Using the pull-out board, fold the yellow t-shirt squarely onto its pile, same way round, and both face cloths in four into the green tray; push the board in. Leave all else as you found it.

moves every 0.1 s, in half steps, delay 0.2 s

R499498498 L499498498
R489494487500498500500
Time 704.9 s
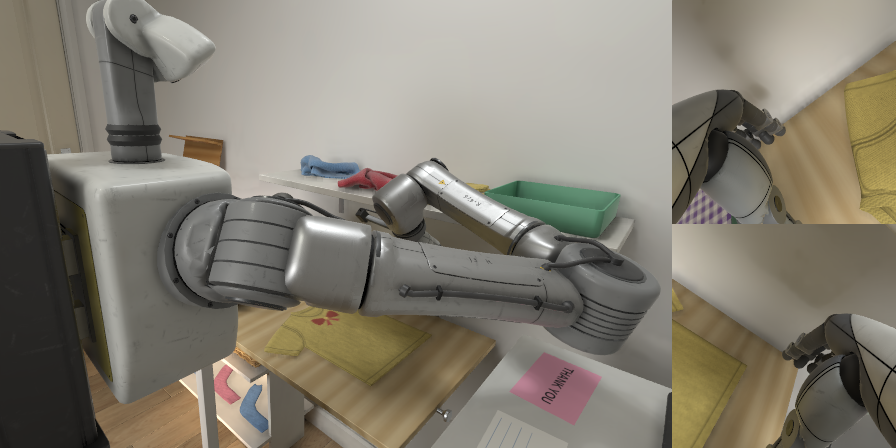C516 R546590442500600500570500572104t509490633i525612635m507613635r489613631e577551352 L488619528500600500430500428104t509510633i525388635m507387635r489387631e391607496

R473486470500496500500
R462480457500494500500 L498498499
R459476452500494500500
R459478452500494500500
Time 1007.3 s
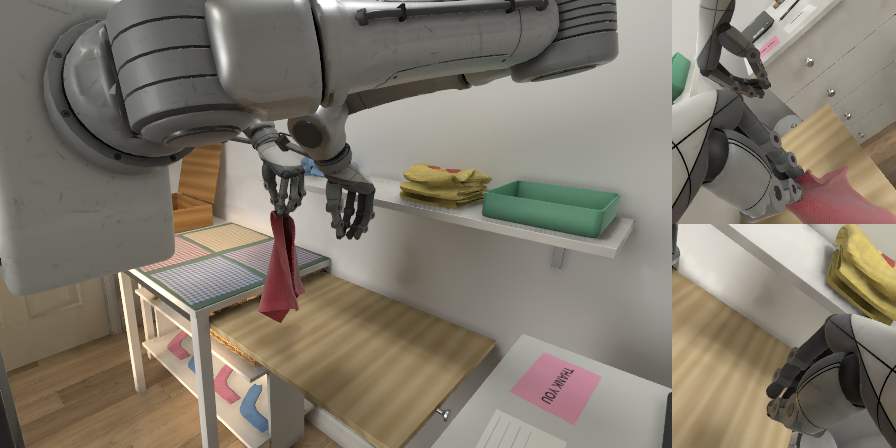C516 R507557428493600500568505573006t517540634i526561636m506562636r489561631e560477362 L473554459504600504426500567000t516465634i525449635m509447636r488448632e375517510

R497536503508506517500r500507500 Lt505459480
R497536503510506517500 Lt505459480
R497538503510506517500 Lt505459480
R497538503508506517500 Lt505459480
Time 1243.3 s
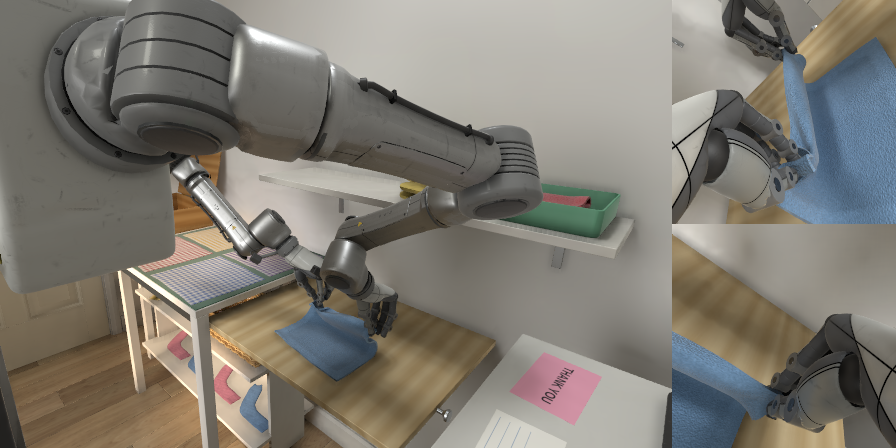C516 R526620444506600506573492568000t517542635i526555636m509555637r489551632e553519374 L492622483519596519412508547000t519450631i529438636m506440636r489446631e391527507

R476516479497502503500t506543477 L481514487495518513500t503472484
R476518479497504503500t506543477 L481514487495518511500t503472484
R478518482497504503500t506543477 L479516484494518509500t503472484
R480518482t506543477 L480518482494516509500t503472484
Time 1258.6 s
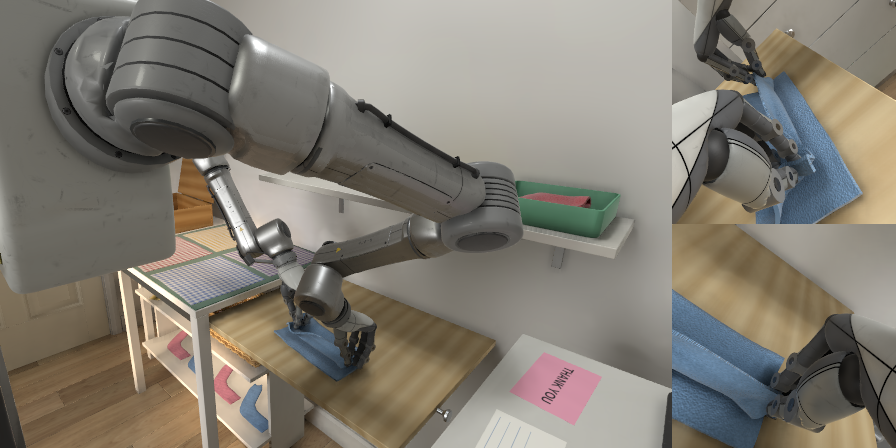C516 R513633434500600500576500565000t517542635i526555636m509556637r489551632e549530374 L479633473504600504433500575000t519450631i529438636m506440636r489446631e408517507

R487504493t506543477 L487502495t503472484
R489502493500498500500t506543477 L489500495t503472484
Rt506543477 Lt503472484
Rt506543477 Lt503472484
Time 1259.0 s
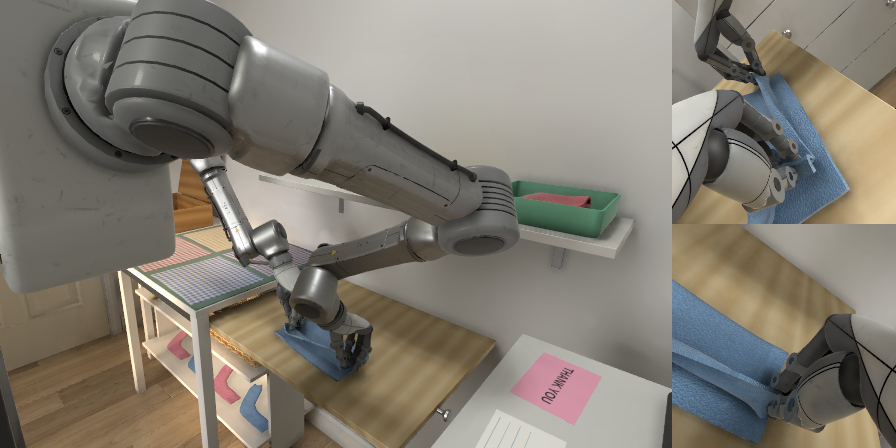C516 R511634433500600500576499565000t517542635i526555636m509556637r489551632e548532375 L477634473504600504433500574000t519450631i529439636m506440636r489446631e405518508

Rt506543477 Lt503472484
Rt506543477 Lt503472484
Rt506542478i492475488m496486492 L498500499t503473486i492523490
R495500495t503529486i495484492m497491494r500504500 L494500500t501483493i494516494m500508496r500497500
R492500490t502514496i497494497m497496497 L491498502t499501501i496506498m500502499r500493500
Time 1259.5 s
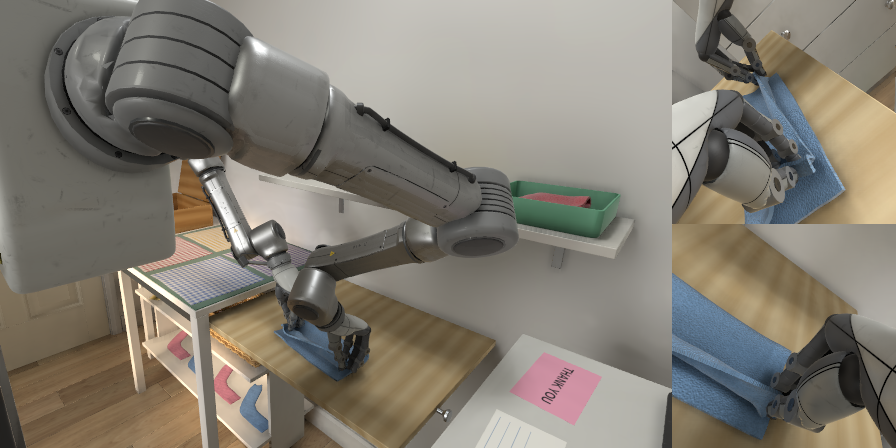C516 R510634433500600500576499565000t517542635i526555636m509556637r489551632e548532375 L476634473504600504433500575000t519450631i529438636m506440636r489446631e405518508

R489498487t500500499i499504499m498503498r500508500 L490496506t497514503i497498499m500496499r500489500
R489496487t500502499i498501499m498500499r500504500 L490498508t498511503i497502499m500500499r500495500
R487498488t500499499i498503499m499503499r500505500 L489498510t498512502i498499499m500497499r500495500
R487498488i498501499r500502500 L490498508t499505501m500498500r500498500
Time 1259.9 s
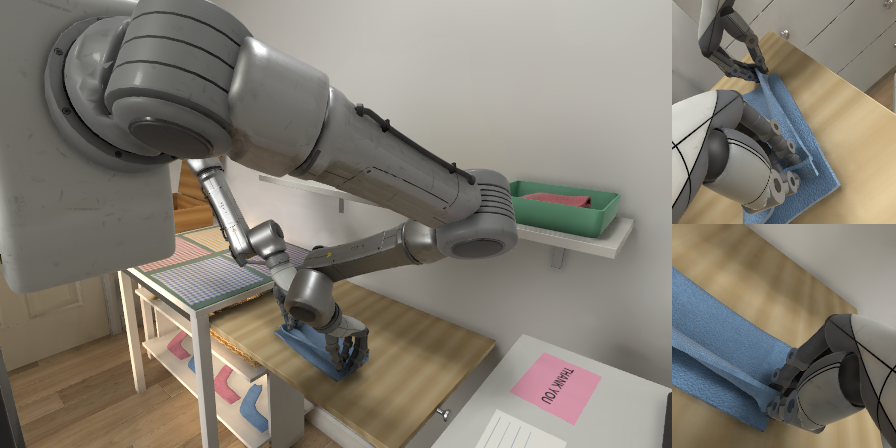C516 R508634431500600500576499565001t517542635i526559636m507559635r489558632e548533374 L475634474504600504433500575005t517458633i526436636m506437635r489437631e404518508

R487498486t499495500i498505499m500505500r500505500 L490496508t499505500i499495499m500495500r500495500
R489498487t500497500i500502500m500502500r500503500 L490498508t500501500i500498500m500498500r500498500
R487498486t499495500i501505500m500504500r500505500 L490498508t500503499i500496500m500496500r500496500
R487498486t500497500i501502501r500503500 L490498508t500501500
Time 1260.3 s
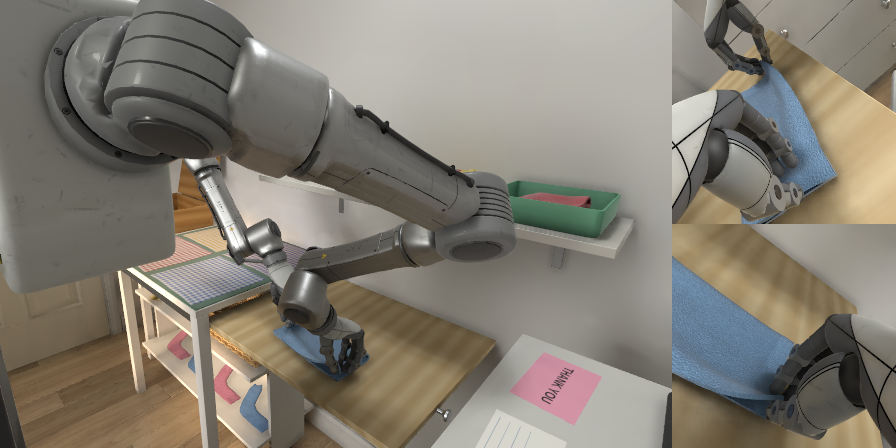C516 R506634429500600500576499565008t517539634i524562635m506562635r489562632e547534374 L473633476504600504433500575016t516466634i524434635m506434635r489433631e402517509

R487498486t499495500i500505500m500506500r500505500 L490496508t499505500i501495500m500495500r500495500
R491496485t500498500i500502500m500502500r500502500 L490494508t500502500i501498500m500498500r500498500
R505488483500504500500t499496500i500505500m500504500r500505500 L492488508497500495500t499505500i500495500m500495500r500495500
R516478477t500498500i500502500m500502500r500502500 L495484511496500493500t500502500i500498500m500498500r500498500
